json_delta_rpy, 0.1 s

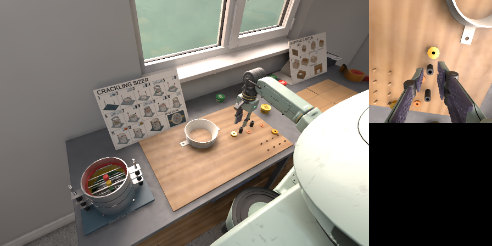R 643 -372 99, 0 0 -100, 98 18 0, 27. Base. Camera 180 211 736, 64 -35 -69, -48 -88 0

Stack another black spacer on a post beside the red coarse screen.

{"arm": {"position": {"x": 0.0, "y": -5.1, "z": -1.5}}}
